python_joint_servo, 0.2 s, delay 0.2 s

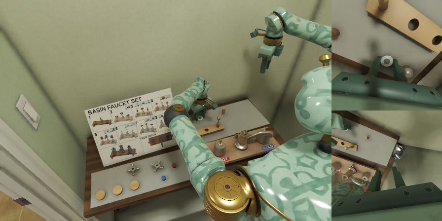R joints 123 26 -94 71 -119 130 -37, 565 -173 1140, 0 -1 -100, 59 -81 1, 32. L joints 100 13 -108 58 -107 89 -145, 612 109 871, 0 0 -100, -29 96 0, 33. Torso joints 281. Base. Camera -97 381 1675, 71 -9 -70, -23 -97 -10
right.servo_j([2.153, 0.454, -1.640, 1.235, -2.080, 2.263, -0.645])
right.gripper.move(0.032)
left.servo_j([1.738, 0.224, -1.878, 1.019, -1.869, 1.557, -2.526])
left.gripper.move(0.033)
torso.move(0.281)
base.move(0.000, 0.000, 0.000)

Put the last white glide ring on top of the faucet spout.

right.servo_j([2.153, 0.454, -1.640, 1.236, -2.080, 2.263, -0.644])
left.servo_j([1.849, 0.248, -1.873, 1.086, -1.844, 1.648, -2.536])
left.gripper.move(0.027)
